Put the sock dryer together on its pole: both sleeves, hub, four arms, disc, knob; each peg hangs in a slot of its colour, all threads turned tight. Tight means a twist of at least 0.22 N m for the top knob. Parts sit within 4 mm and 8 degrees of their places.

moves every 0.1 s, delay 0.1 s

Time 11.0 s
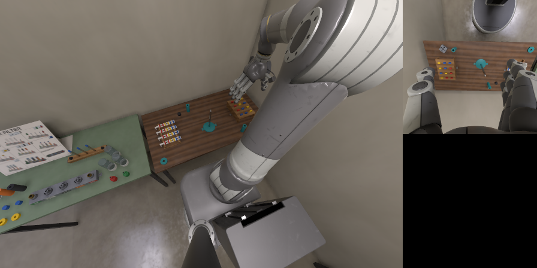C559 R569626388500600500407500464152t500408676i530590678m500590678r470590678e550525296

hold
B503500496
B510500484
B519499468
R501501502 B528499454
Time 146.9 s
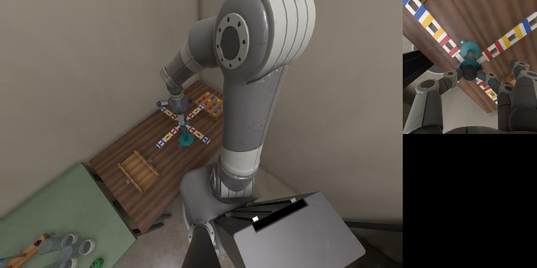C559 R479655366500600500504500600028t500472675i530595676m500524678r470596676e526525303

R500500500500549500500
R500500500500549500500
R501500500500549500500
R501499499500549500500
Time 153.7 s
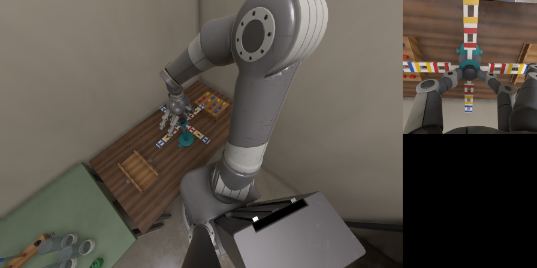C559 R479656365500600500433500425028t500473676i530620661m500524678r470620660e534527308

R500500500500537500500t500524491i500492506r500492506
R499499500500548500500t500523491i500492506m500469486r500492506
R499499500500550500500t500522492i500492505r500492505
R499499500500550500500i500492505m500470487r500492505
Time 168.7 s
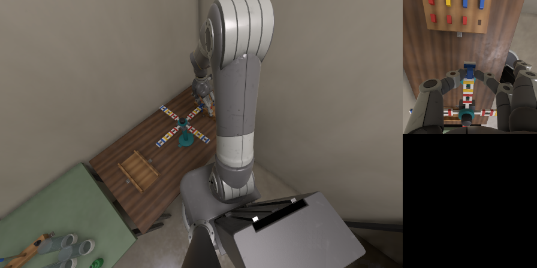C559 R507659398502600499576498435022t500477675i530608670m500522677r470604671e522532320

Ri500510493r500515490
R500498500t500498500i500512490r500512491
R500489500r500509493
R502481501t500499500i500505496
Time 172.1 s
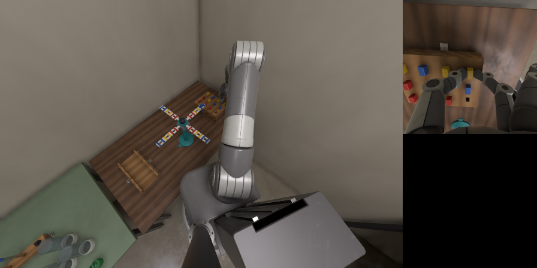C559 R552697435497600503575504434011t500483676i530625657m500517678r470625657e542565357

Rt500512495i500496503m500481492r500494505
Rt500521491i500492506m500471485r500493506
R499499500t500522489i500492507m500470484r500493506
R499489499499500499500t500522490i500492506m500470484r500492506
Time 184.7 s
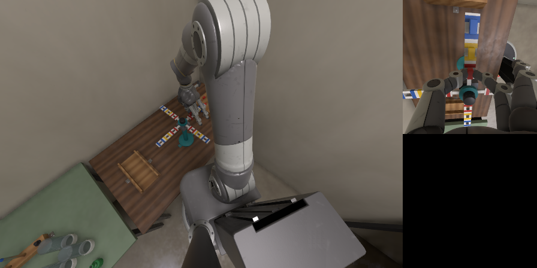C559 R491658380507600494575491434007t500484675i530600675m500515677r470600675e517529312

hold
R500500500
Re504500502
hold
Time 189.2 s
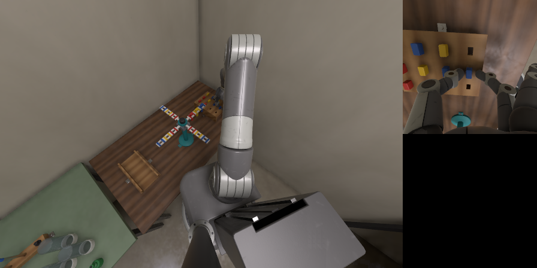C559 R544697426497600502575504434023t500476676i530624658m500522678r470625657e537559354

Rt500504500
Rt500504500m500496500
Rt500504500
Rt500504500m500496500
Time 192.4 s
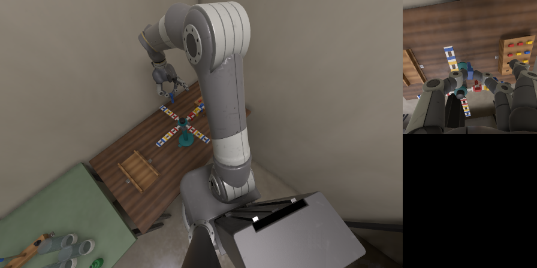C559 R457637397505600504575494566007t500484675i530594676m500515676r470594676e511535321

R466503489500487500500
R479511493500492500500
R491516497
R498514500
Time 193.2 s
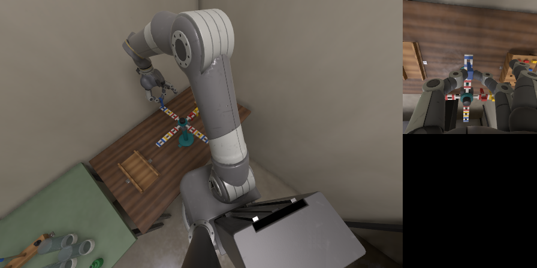C559 R447642393504600504565494576007t500484675i530594676m500515676r470594676e507537323

R499503500502500499500
R498506500503500498500
R498507499
R499507500
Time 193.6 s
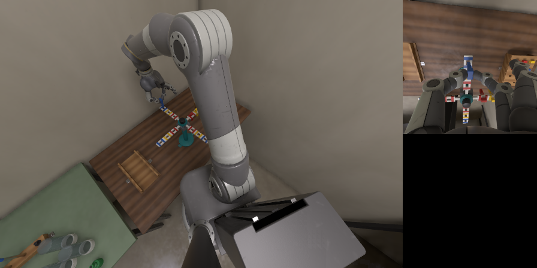C559 R446644393506600506565491576007t500484675i530594676m500515676r470594676e506538323

R501509501
R501511500
R500515500
R500518500e499505508
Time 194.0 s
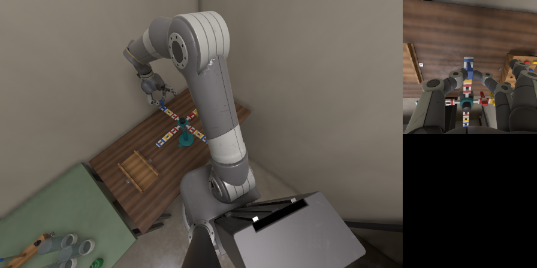C559 R446650393506600506565491576007t500484675i530594676m500515676r470594676e505539325

R501520500
R501519501
R500514500
R500509500
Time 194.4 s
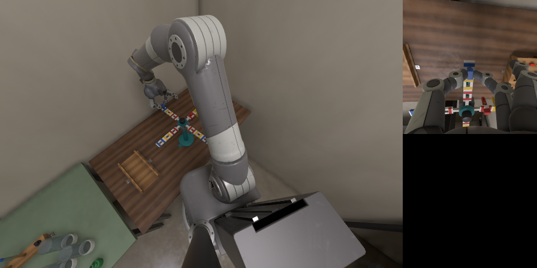C559 R447658394506600506565491576007t500484675i530594676m500515676r470594676e504541328

R500505500
R500502500
hold
hold
Rt500510496m500484494
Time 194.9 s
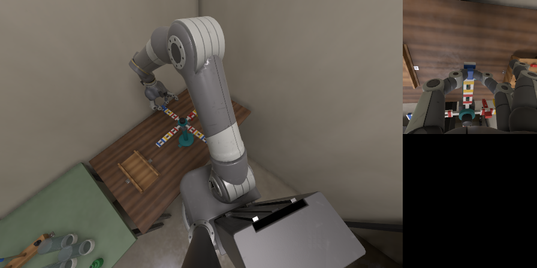C559 R447659394506600506565491576007t500484675i530594676m500515676r470594676e504542328

Rt500501500m500499500
Rt500498500m500501500
Rt500497500m500502500
Rt500496499m500503499
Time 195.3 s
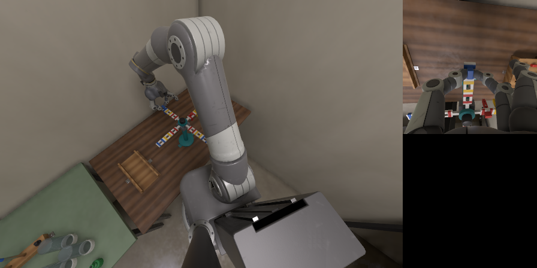C559 R447659394506600506565491576012t500482675i530594676m500518677r470594676e504542328

Rt500493500i500509496m500505500r500509496
Rt500493500i500517491m500506500r500519490
Rt500495501i500517491m500504501r500518490
Rt500497501i500516489r500516490
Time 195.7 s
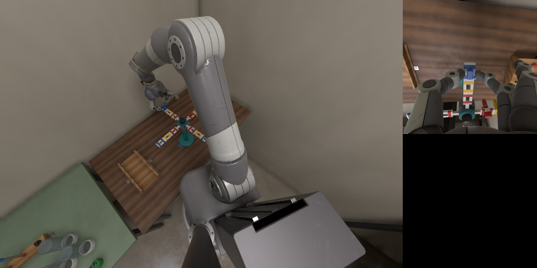C559 R447659394506600506565491576024t500476675i530608669m500523677r470609669e504542328

Ri500515489m500501501r500513491
R500494500i500512491r500511492
R500484500r500507494
R506478504500496500500
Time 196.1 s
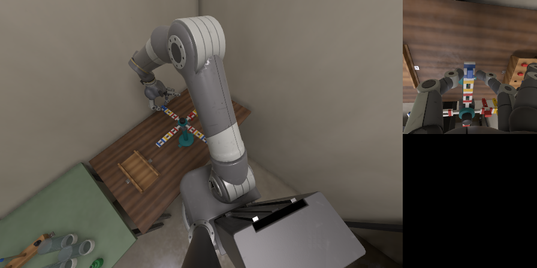C559 R447656394506600507565491576026t500474676i530623658m500524678r470623659e504541327

R516480513499490500500i500502498r500502498
R526492524499484501500r500504496
R536509532498477501500
R541521535497472501500
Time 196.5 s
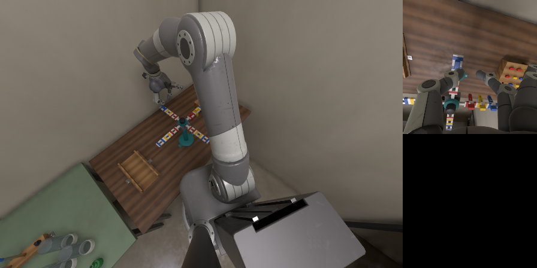C559 R457653403504600506544493589026t500474676i530623659m500524678r470622660e511540330

R541525536497470501500r500505496
R541527536498468501500e526519531
R540527536498466501500r500503497e527523531
R541527535497466500500e525526530
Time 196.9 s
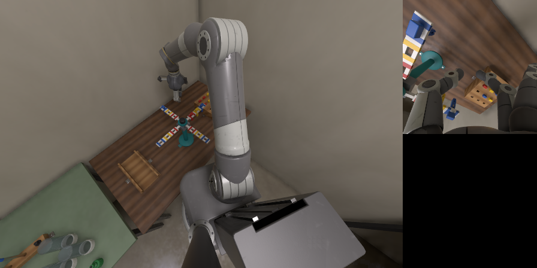C559 R475664419500600503497497600026t500474676i530623659m500524678r470625656e522549343

R540527535498467499500e523529530
R539527535498467499500e521531528
R539528535498469499500
R537530533498472499500
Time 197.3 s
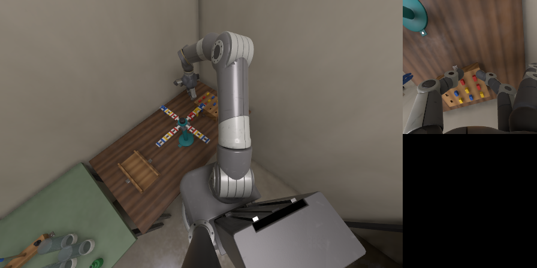C559 R493676434501600498449502586026t500474676i530623659m500524678r470625656e531563356

R532531528499475499500
R523532521500481499500
R513532512500488499500
R505529505501494499500
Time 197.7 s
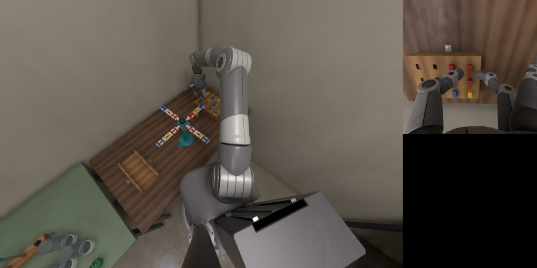C559 R503690444503600496426504567026t500474676i530623659m500524678r470625656e534577364

R501522501
R500513500501500500500
R500505500
hold
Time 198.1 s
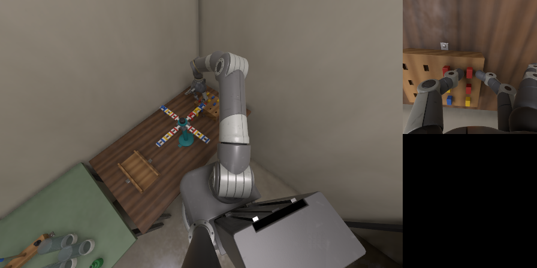C559 R504697444503600497425504566025t500474676i530623659m500523677r470625656e534580366

hold
Rt500505500i500502498m500497501
hold
Rt500505500m500496501
Rt500505500m500495500
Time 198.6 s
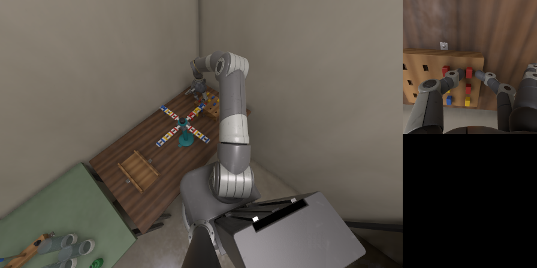C559 R503696444503600498425503566020t500478676i530622659m500522678r470625656e534580366

Rt500505500m500495500
Rt500505500m500495500
Rt500504500m500496500
Rt500501500m500500501
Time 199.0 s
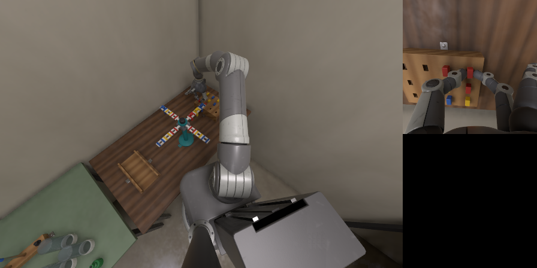C559 R504696444503600498425503566012t500482676i530622659m500518678r470625656e534580366

Rt500508497i500501499m500488495r500497503
Rt500516493i500497502m500475489r500493506
Rt500522489i500494505m500467482
Ri500492506m500469484r500492506
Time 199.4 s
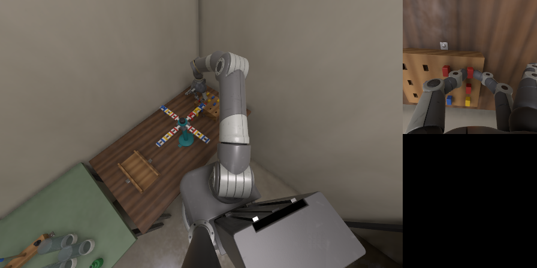C559 R504697444503600498425504566008t500484676i530618663m500515677r470621660e534580366

R499495499500500501500t500521490i500494504m500468484r500492506
R500484499502500502500i500496503r500492506
R501470499503500503500i500499501r500492505
R500459499503500504500r500492505
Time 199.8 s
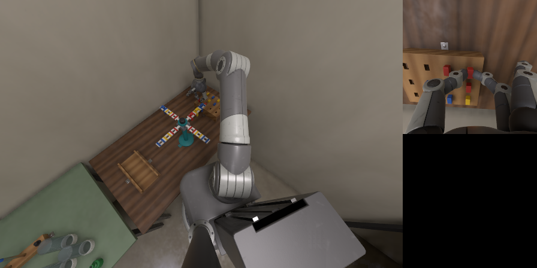C559 R504692444501600500425501566007t500485675i530607671m500515677r470612667e537575363

R500452496502500503500r500492505e512471483
R497447491502500503500r500492505
R494446483i500499500r500492505
R489451472
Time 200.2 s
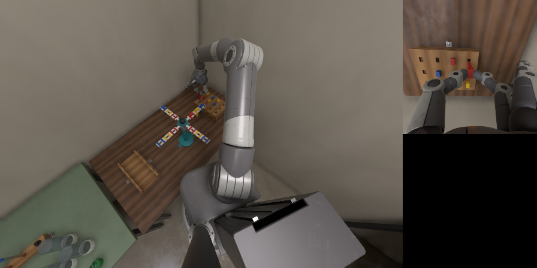C559 R503671441496600504425494566007t500485675i530609670m500515677r470603673e540560353

R484460462
R482467455i500495503
R481472450i500493504
R480477448499500500500
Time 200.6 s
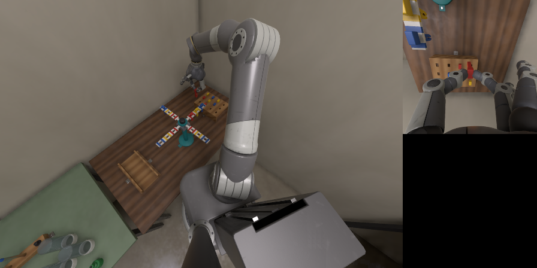C559 R496653424496600505425494566007t500485675i530605671m500515677r470598675e539543337

R478480447
R478481447i500497501
R479480447499499500500e494478461
R479480448i500497501
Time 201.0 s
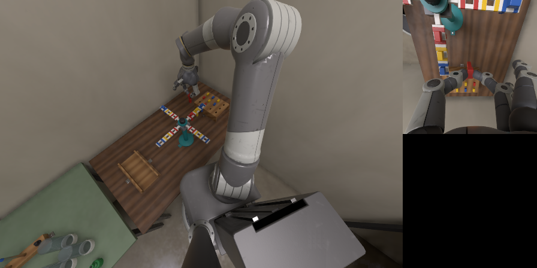C559 R487644401496600505425494565007t500485675i530599675m500515677r470598675e536531319

R480480448i500496501
R478480447
R478481446
R479483446
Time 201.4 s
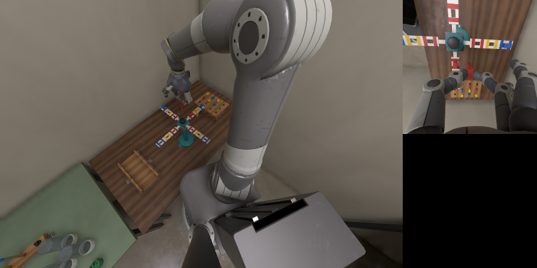C559 R478635378496600505424494565007t500485675i530595676m500515677r470598675e530524298

R480488449
R480496452
R484508462
R490521476
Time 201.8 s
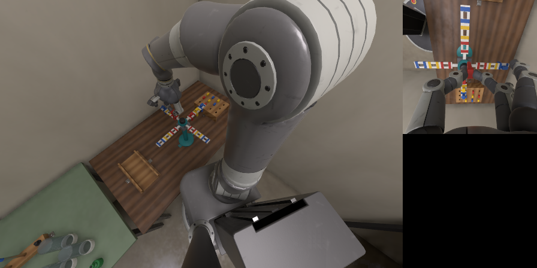C559 R469632356496600505424494565007t500485675i530595676m500515677r470598675e526522281

R495525489
R498522497499499501500
R499514498
R500505499
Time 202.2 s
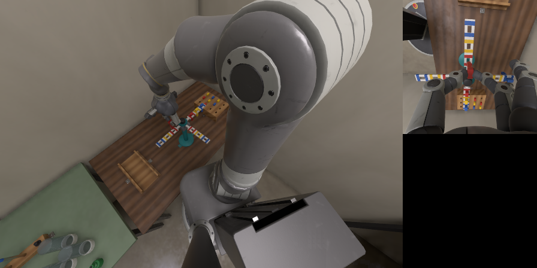C559 R467642351496600504424494564007t500485675i530595676m500515677r470598675e526522285

hold
hold
hold
R501504500501500500500
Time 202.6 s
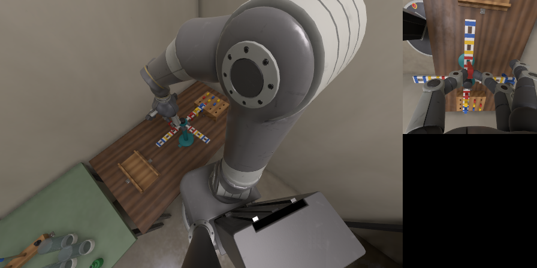C559 R467642351495600504424494564007t500485675i530595676m500515677r470598675e526522285

R502507500502501500500
R502507500
R500507500
R500509500
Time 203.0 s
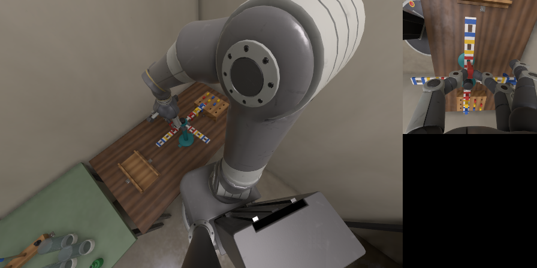C559 R468645351495600506424493565007t500485675i530595676m500515677r470598675e526522287

R500511500
R500515500
R500519500
R500519500
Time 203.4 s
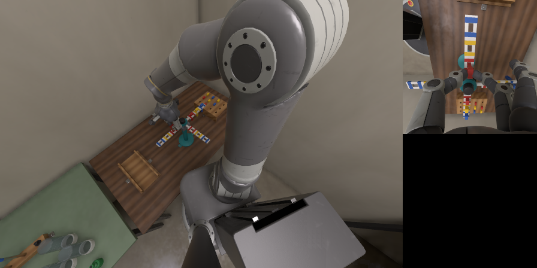C559 R468652351496600505424493565007t500485675i530595676m500515677r470598675e527523293

R500518500
R500514500
R499509500
R500505500
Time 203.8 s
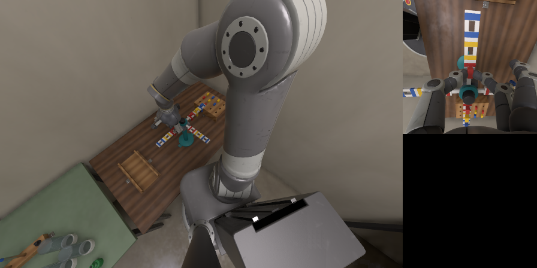C559 R467659351496600505424493565007t500485675i530595676m500515677r470598675e527524299

R500502500
hold
hold
R500500500t500511495m500483493
Rt500501500m500499500
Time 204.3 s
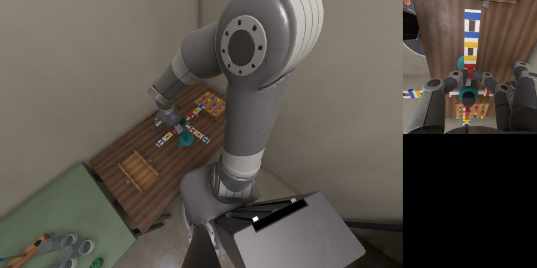C559 R467659351495600506424493565007t500485675i530595676m500515677r470598675e527524300

Rt500498500m500501500
Rt500497500m500502500
Rt500496500m500503500
Rt500492500i500509496m500506500r500507496
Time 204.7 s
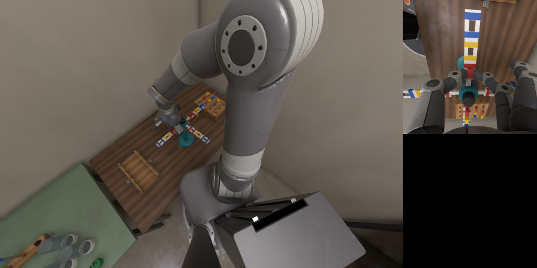C559 R467659351495600506424493565013t500482676i530595676m500518678r470598675e527524300

Rt500492500i500516492m500507500r500515491
Rt500494500i500521488m500504500r500516490
Ri500519488r500514490
Ri500514489r500512491
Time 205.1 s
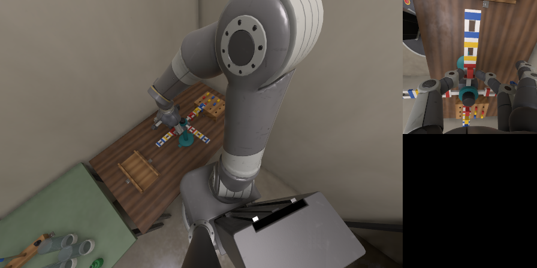C559 R467659351495600506424493565026t500474676i530612667m500524678r470612667e527524300

R500494500i500509493r500510492
R500483500r500507494
R501471502i500503497r500503497
R503461505r500502498
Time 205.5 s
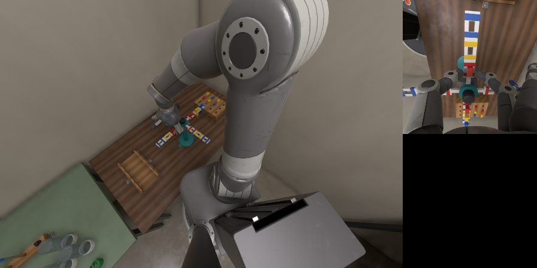C559 R467654351495600506424493565026t500474676i530624658m500524678r470623659e527523293

R508462516i500501499r500504496
R516472534499500499500i500505496
R522490548498500499500i500505496
R525507553498500499500e516509550
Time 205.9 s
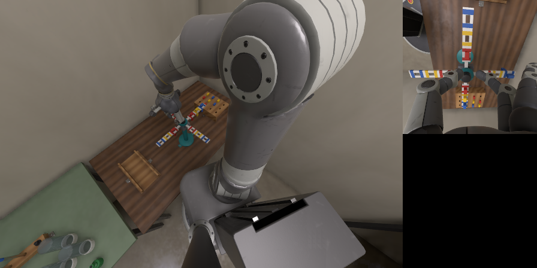C559 R472640362496600506424493565027t500474676i530624658m500524678r470622660e528523293

R525517552
R524521551499501499500
R523523550499500498500
R523524551500500498500
